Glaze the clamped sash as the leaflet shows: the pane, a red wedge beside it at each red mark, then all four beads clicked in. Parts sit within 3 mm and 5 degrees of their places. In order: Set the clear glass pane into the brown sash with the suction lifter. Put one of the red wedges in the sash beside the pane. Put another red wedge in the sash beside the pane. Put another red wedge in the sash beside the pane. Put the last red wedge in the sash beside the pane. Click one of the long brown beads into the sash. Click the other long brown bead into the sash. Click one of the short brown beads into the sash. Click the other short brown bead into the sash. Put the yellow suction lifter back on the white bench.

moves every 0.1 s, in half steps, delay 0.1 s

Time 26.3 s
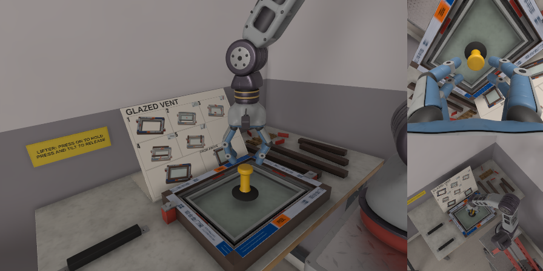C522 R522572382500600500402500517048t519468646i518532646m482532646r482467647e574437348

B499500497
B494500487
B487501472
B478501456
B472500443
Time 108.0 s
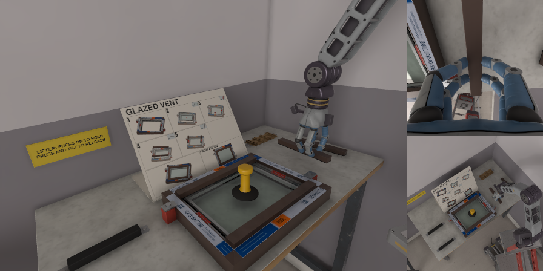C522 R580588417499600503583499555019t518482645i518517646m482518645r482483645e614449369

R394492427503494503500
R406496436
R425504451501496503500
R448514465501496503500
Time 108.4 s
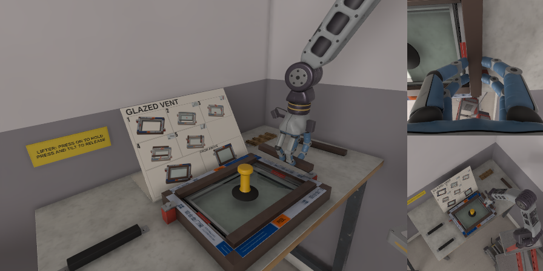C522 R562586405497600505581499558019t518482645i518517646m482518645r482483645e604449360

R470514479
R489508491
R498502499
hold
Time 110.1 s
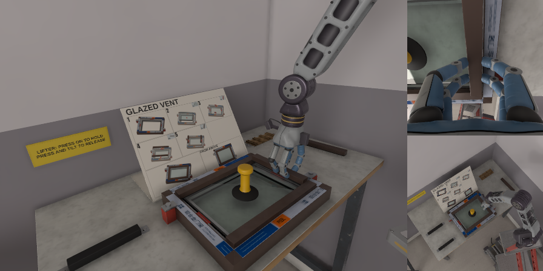C522 R555593398496600503580501559019t518482645i518517646m482518645r482483645e598452361

R507514503
R506510502
R504504500
hold
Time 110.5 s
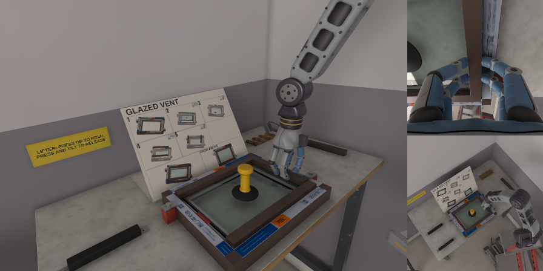C522 R556596399498600501581501559019t518482645i518517646m482518645r482483645e596454363

hold
R503502499498500499500t500515494i500477490m500478491r500523491
R503500499t500501500i500499500m500499500r500501500
R503500499498500499500t500499500i500501500m500500501r500499500
Rm500501500
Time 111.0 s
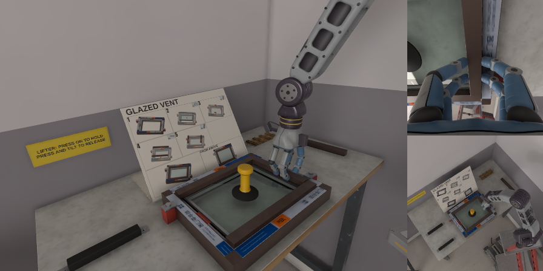C522 R556595399499600500581501559022t518480646i518518646m482519646r482481646e596454363

Rt500500499r500501499
R501500498i500501500m500501500r500501500
R501498498t500496500i500505500m500505500r500496500
R501496498t500492500i500510500m500509500r500492500
R498490499t500492501m500509500r500492500
R498486499t500496501m500505501
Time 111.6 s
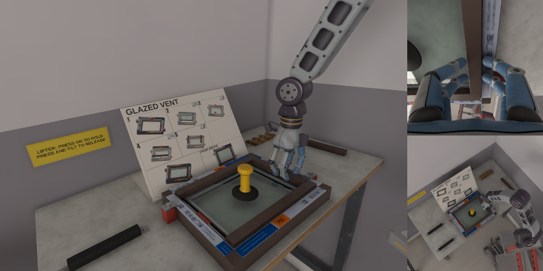C522 R557595399499600500581501559032t518475646i518523646m482523646r482477646e597454363

R498484499i500502501
R500486500t500501500i500499500m500499500r500501500
R497488503t500504500i500496500m500495500r500504500
R496492505t500505500i500495500
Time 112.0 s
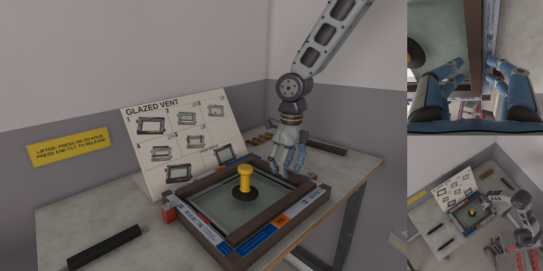C522 R556592399499600500581501559041t518471647i518529647m482528647r482471646e598452362

R495496507t500505500i500495500m500496500r500504500
R495500507t500505500i500496500m500495500r500504500
R495500507t500505500i500495500m500495500r500504500
R495502507t500505500i500496500r500504500
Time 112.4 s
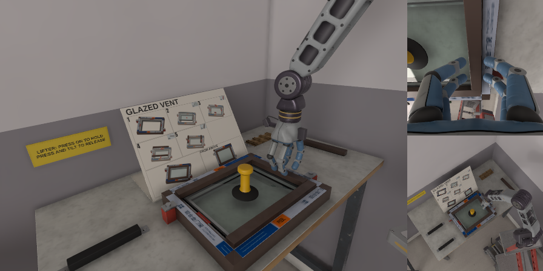C522 R555591400499600500581501559030t518477647i518523646m482523646r482476646e598452362

R495500507t500505500i500496500m500495500r500504500
R495502507t500505500i500495500m500495500r500504500
Rt500505500r500504500
R499504502t500505500i500496500m500495500r500504500
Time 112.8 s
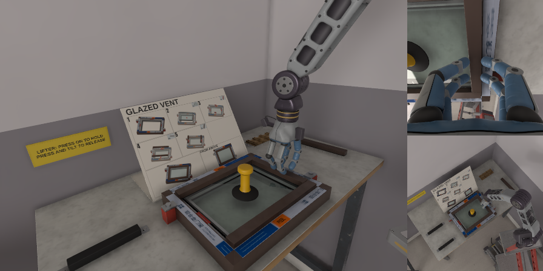C522 R554591401499600500581501559019t518484647i518519646m482518646r482481646e597453362

R500504500t500505500i500495500m500495500r500504500
R500506500t500505500m500495500r500504500
R500508500t500505500i500495500m500495500r500504500
R500510500t500505500i500495500m500495500r500504500
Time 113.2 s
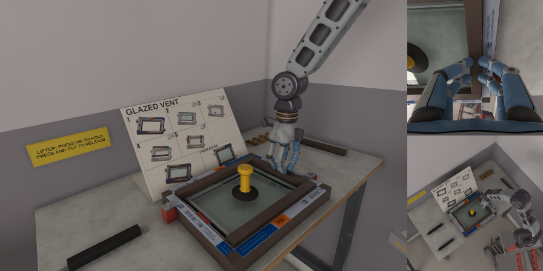C522 R554592401499600500581501559007t518490647i518513646m482512647r482485646e597453363

R500514500t500504500i500495500m500495500r500504500
R500520500i500495500m500495500r500504500
R500526500i500495500m500495500r500504501
R500528500i500495500r500504500
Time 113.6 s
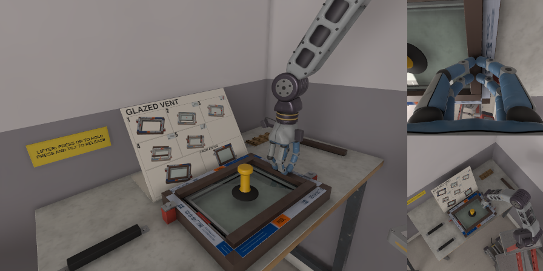C522 R554593401499600500580501559000t518494647i518509647m482508646r482490646e597454363

R501530498498500499500r500505500
R499526497i500498499m500499499r500501499
R499512497t500513493i500482491m500482491r500518491
R499498497t500524486i500467479m500467479r500533480
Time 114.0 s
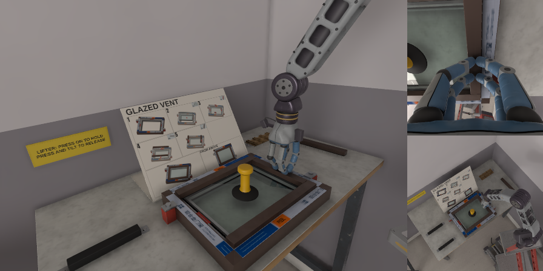C522 R554593402499600500580501560000t518494647i518509647m482508647r482491647e597454364

R503492499t501530479i500459468m500460469r500539470
Ri500460469m500462470r500538471
R500498500i500460470m500462471
Rt500528481
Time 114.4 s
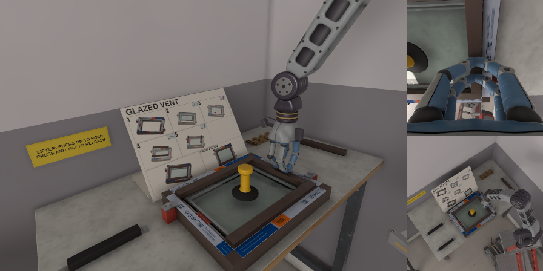C522 R554592401499600500580501560000t519497645i518506645m482504645r482495645e597453363

hold
R508490508t500523484i500465475m500467476r500533476
R521474522t500505494i500485490m500488491r500513491
R544470545500498500500t500482501i500513500m500515501r500486501
R570482569t500476502i500525502m500526502r500475502
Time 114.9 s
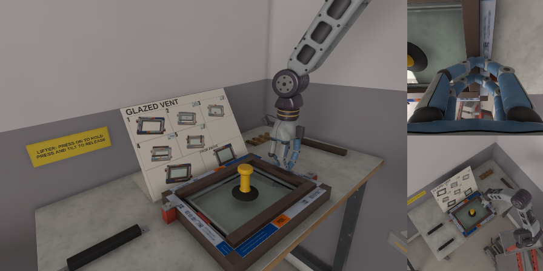C522 R556590403499600500580501559000t518496645i518506645m482504645r482494645e599452363

R589496588501498498500t500477502i500525503
R597502594501498498500t500487501i500516502
R596504595501496498500r500494500
R596504595t500499500m500502500
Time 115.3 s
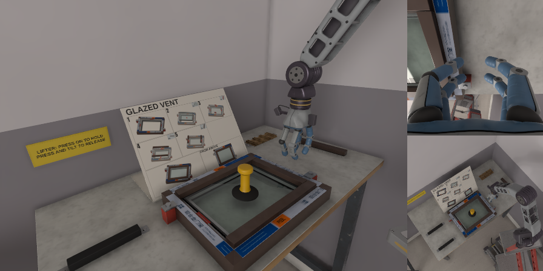C522 R572588419499600500579501561041t518471647i518528647m482528647r482472647e608452370

R595506593
R595506593501498498500t500501500i500499500m500499500r500501500
R594506595
R593508594501498498500
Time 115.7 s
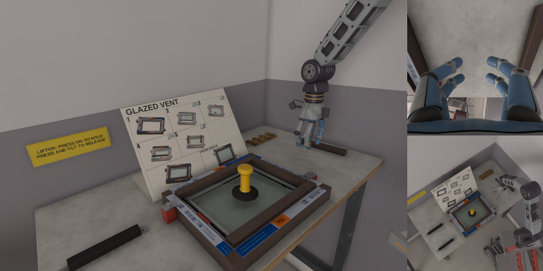C522 R589588436499600499579501562044t518470647i518530647m482530647r482470646e617455380

R585508586503498499500
R575510573
R558512557501498498500
R541518541500498500500
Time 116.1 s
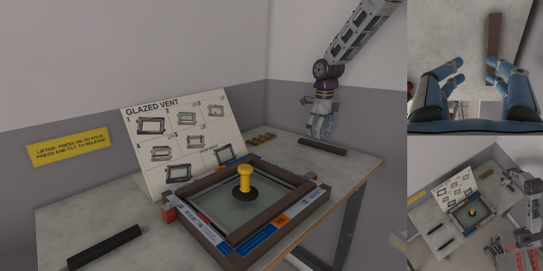C522 R609590456500600500577500563042t518471647i518529647m482529647r482471646e626461390

R525516524
R511508511
hold
hold
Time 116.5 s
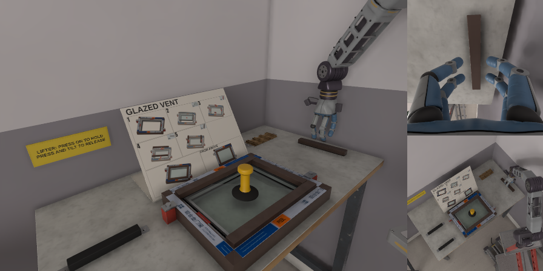C522 R615593462499600500577501564042t518471647i518529647m482529647r482471646e628464395

hold
hold
R500518500
R500536500
R500544500
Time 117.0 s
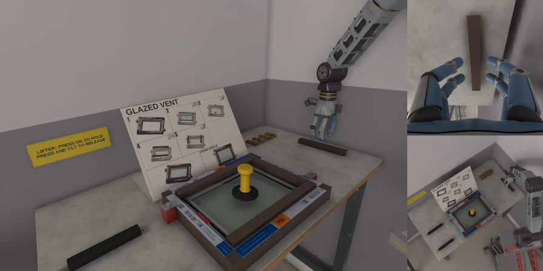C522 R615595462500600500577500564042t518471647i518529647m482529647r482471646e628465395

R500536500t500502500i500498500m500498500r500501500
R500532500t500505500i500494500m500495500r500505500
R500526500t500508500i500491500m500491500r500508500
R500516500t500510500i500495500m500490500r500511500
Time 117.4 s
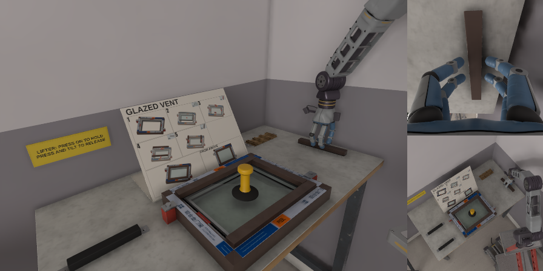C522 R615603462500600500577500564035t518474647i518525647m482526647r482473646e627469399

Rt500505500i500495500m500495500r500504500
Rt500504500i500495500m500496500r500505500
Rt500506498i500490497m500490497r500508497
Rt500518492i500475489m500474488r500525489
Rt500527486i500463479m500462478r500537479
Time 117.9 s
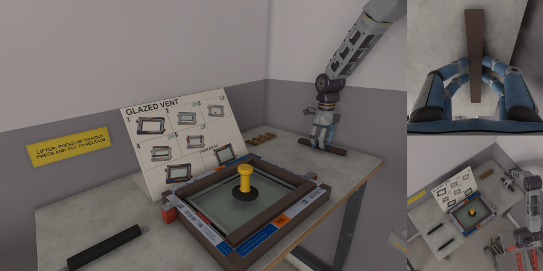C522 R615604462500600500577500564022t518481647i518519647m482519647r482481646e627470400

Rt500524488i500467482m500466482r500533483
Rt500522489i500468483m500468483r500532484
Rt500522489i500467483m500467483
Rt500523489m500466482r500532483
Ri500466482r500533483
R499484497
R495458496
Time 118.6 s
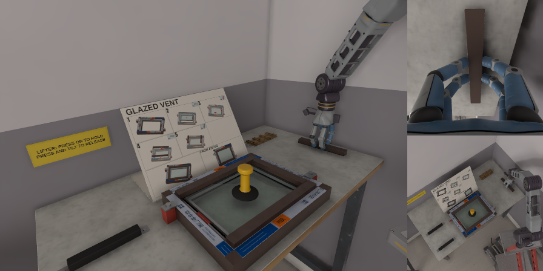C522 R615604462500600500577500564020t518483646i518518646m482518646r482482645e627470400

R478438480
R449438456
R421442431502500501500
R406450421
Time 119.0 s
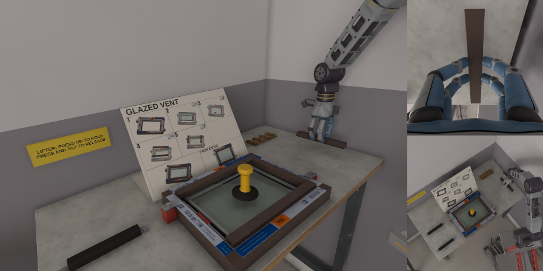C522 R608592456500600500577500564020t518483646i518518646m482518646r482482645e626463393

R400454414
R398458413500502500500
R396458412
R395462414501502503500
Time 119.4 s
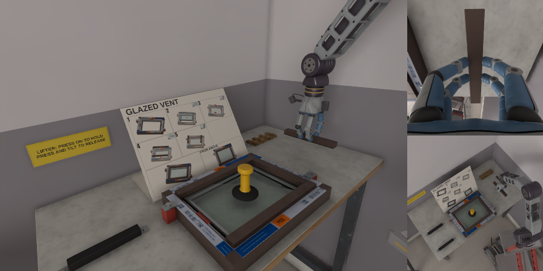C522 R588583438500600502577499563020t518483646i518518646m482518646r482482645e618454378

R395466414
R395468414
R394470413
R394472411499502502500
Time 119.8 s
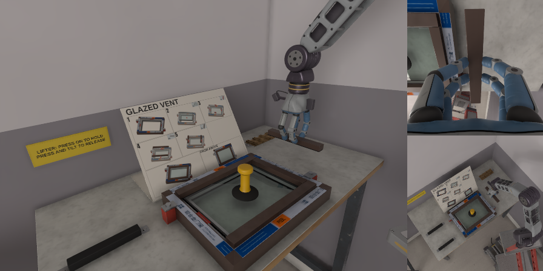C522 R566576421499600503578499563020t518483646i518518646m482518646r482482645e610449365

R394476413
R394480413501502503500
R392484412
R392486412
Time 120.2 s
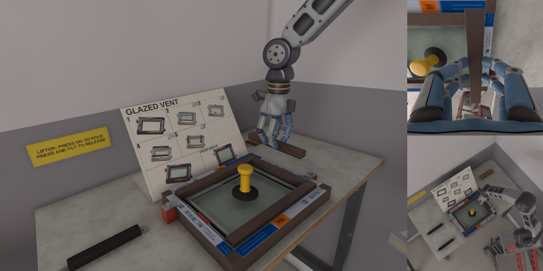C522 R545571403498600504579499562020t518483646i518518646m482518646r482482645e603447356

R389492413499500502500
R389496413
R389502413501502503500
R392510412
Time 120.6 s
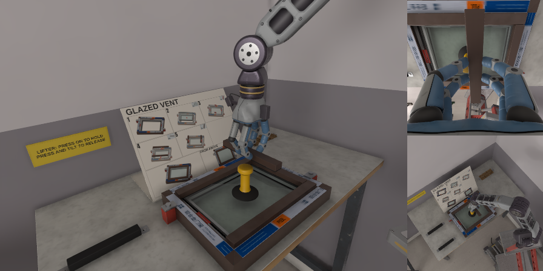C522 R522570385498600504579499562020t518483646i518518646m482518646r482482645e593450348

R393522415501502503500
R396536418
R411552429501500503500
R430564446501500503500
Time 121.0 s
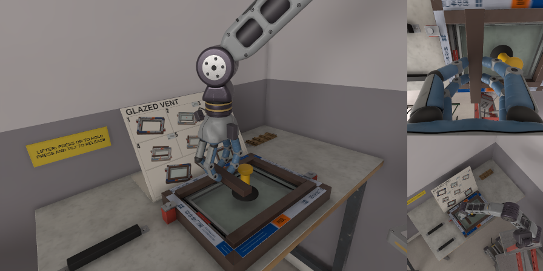C522 R504574370497600505580499561020t518483646i518518646m482518646r482482645e579457342

R454564465501502503500
R475556483
R491538492
hold
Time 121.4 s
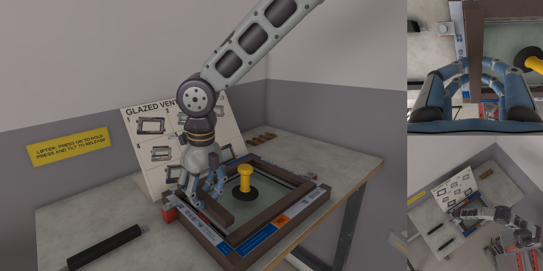C522 R493586361497600506580499560020t518483646i518518646m482518646r482482645e568466340

hold
hold
hold
hold
R499506502499498502500
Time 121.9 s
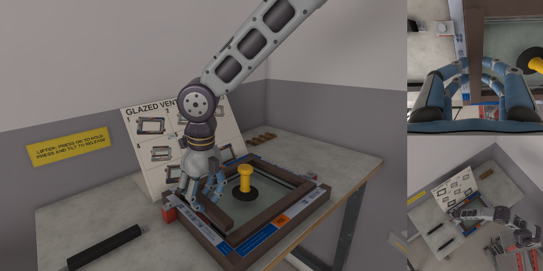C522 R493588361496600506580500560020t518483646i518518646m482518646r482482645e567467340

R497512501500496504500
R498518499
R502516496
R505512493
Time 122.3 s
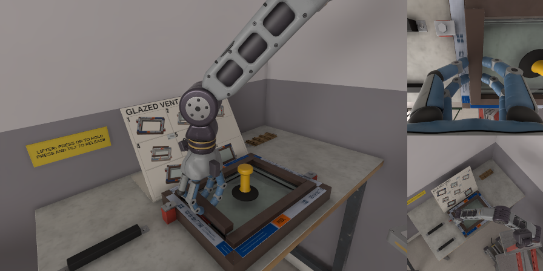C522 R492591361494600506579501561020t518483646i518518646m482518646r482482645e567467340

R509506489
R506506492497500497500
R504508495493500495500
R504514495492500494500
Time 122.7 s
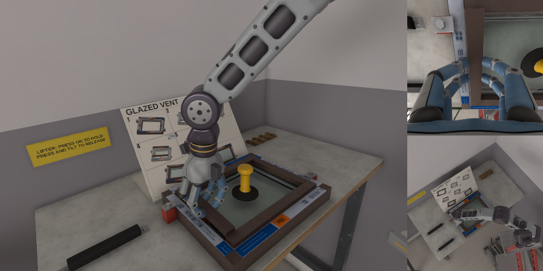C522 R493592360495600505579501561020t519483646i518518646m482518646r482482645e567468340

R502516494493500495500
R499518493
R497516492497500497500
Rm500466482r500531484
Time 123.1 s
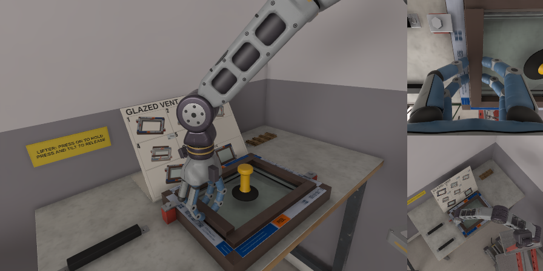C522 R492594360497600501579501561020t519483646i518518646m482518646r482483645e564470341

R500508496
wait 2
R502502494t500512496i500481493m500481493r500517494
R502502494498500499500t500501500i500499500m500499500r500501500
Rt500499500i500501500m500501500r500499500
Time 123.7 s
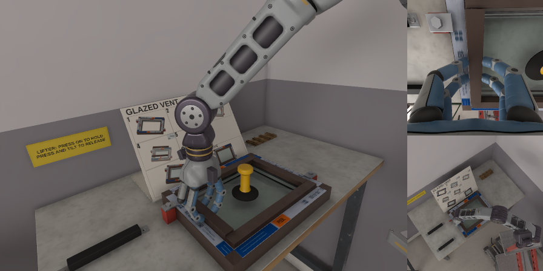C522 R492595360498600501579501561020t519483646i518519646m482518646r482482645e564472342

R502502496
Rt500499499i500500499
Rm500500499r500499500
R501496498t500495500i500504500m500504500r500496500
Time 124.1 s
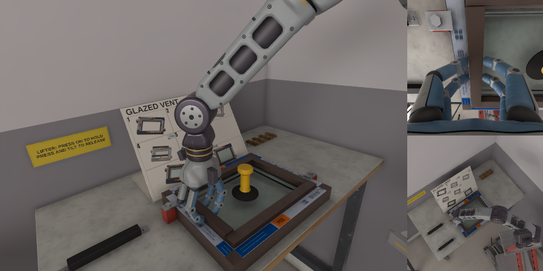C522 R492596359499600500579501561025t519481646i518521646m482521646r482480646e563472342

R500494500t500492500i500508500m500508500r500490500
R500490500t500492501r500492501
R502486501i500504500
R502484501
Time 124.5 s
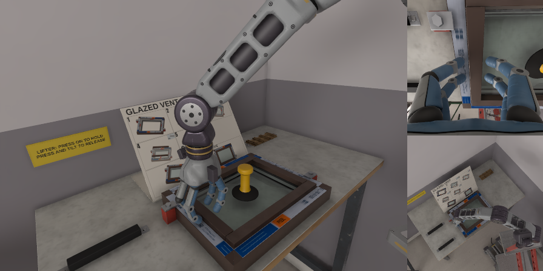C522 R492594359499600500579501561039t519473646i518528646m482528646r482472646e564471341

R502486501t500501500i500499500m500499500r500501500
R499490502t500505500i500496500m500496500r500505500
R500492500
Rt500505500i500496500m500496500r500505500
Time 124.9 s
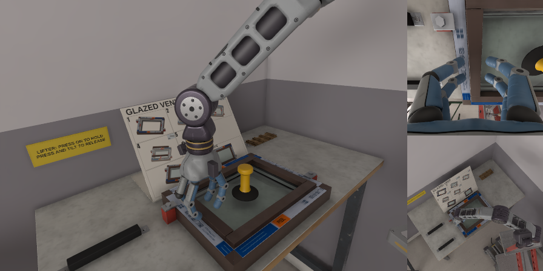C522 R492591360499600500579501561036t519475646i518527646m482526646r482474647e565470341

Rt500505500i500496500m500496500r500505500
Rt500505500i500496500m500496500r500505500
Rt500505500i500496500m500496500r500505500
Rt500505500i500496500m500496500r500505500
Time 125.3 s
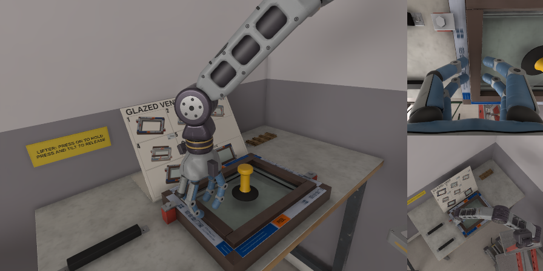C522 R493591360499600500579501561025t519481646i518522646m482522646r482480647e565469341

R500502500t500505500i500496500m500496500r500505500
Rt500504500i500496500m500496500r500505500
R500502500t500504500i500496500m500496500r500505500
R500502500t500504500i500496500m500496500r500505500
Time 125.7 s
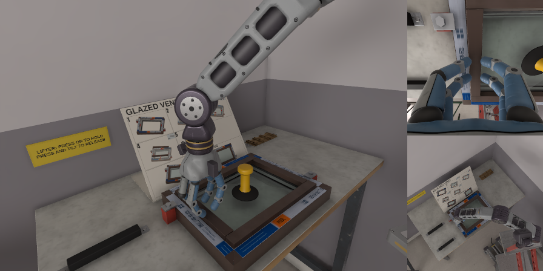C522 R493592360499600500579501561015t519487646i518518646m482517646r482485647e565469341

R500506500t500504500i500496500m500496500r500505500
R500508500t500504500i500496500m500496500r500505500
R500512500t500504500i500496500m500496500r500505500
R500514500t500504500i500496500m500496500r500505500
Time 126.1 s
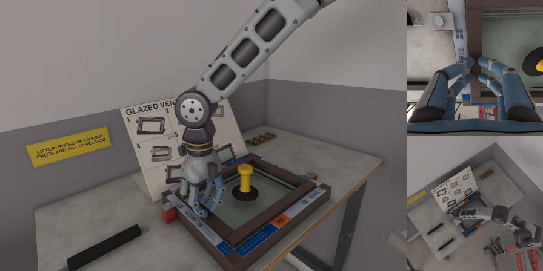C522 R493593360499600500579501561005t519492646i518513646m482513646r482491647e565470341

R500520500t500504500i500496500m500496500r500505500
R502524501i500495500m500496500r500504500
R502528501m500496500
Ri500495500
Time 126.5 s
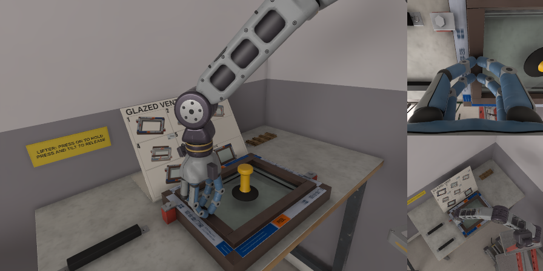C522 R492593359498600499579502561000t519495647i518510647m482510646r482493647e565470341

R502526501m500495500
R504510502i500495500
R502496501i500494500m500495500
R502494501t500506497i500491496m500492496r500510496
Rt500518490i500474485m500476486r500526485
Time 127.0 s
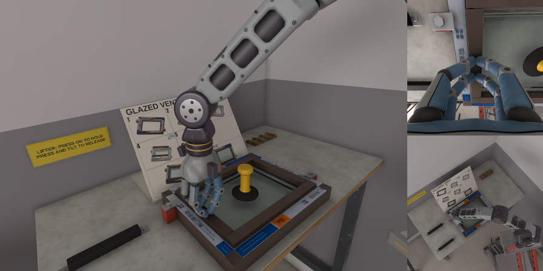C522 R493593360499600499579501561000t519495647i518508647m482507647r482493647e565470341

R500498500t500528482i500463473m500464474r500538472
Rt500530479i500459468m500460469r500541467
hold
R500484500t500524483i500464473m500465474r500535473
R502454501t500504494i500486489m500487490r500513489
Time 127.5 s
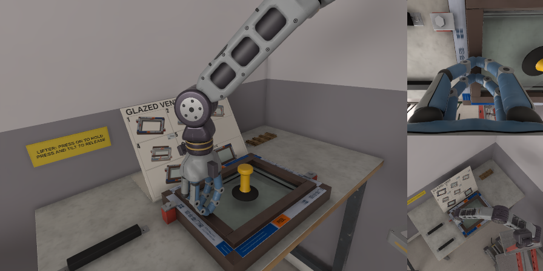C522 R492592359499600500579501561000t519497646i518507646m482505645r482496646e565470341

R522430516t500479500i500515499m500516500r500483499
R553424540501502498500t499472501i500527501m500528501r500471501
R581432561t500474503
R594442571t500487501i500517502m500517502
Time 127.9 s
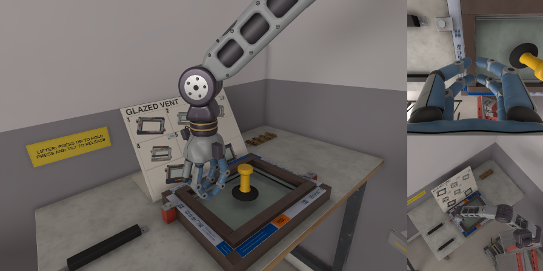C522 R497580363499600500579501561019t519481645i518516645m482516645r482485645e572463342

R596458571r500494500
R586472563501502498500m500501500
R568490551i500500501
R546506535i500499500
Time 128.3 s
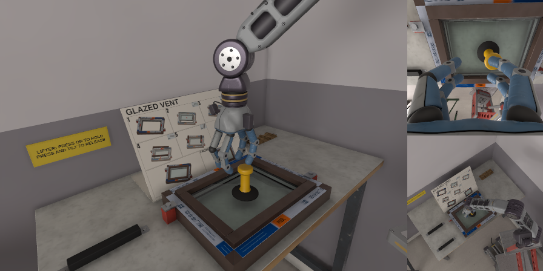C522 R516571377499600500580501560048t519468646i518532647m482532647r482468646e587453346

R526514522t500501500i500499500
R509510508499500497500m500499500r500501500
hold
R500500500
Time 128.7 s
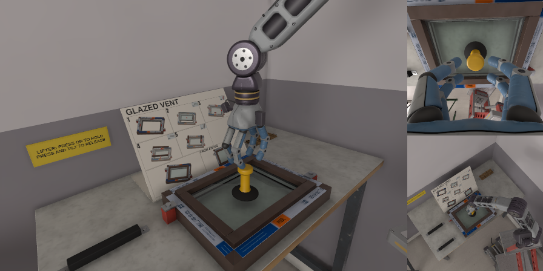C522 R522572382500600500580500560047t519468646i518532647m482532646r482468646e590452348

hold
hold
hold
R500520500
R499542502
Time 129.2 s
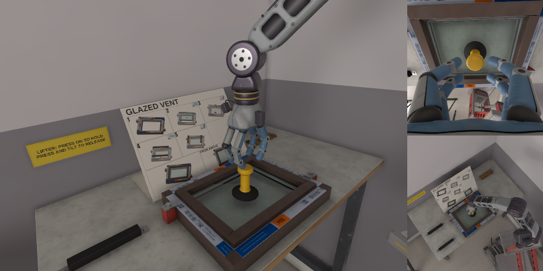C522 R522572382500600500580500560047t519469646i518532647m482531646r482469646e589452348

R499558502
R499556502t500501500i500498500m500499500r500501500
R500546500t500505500i500495500m500496500r500504500
R500534500i500495500
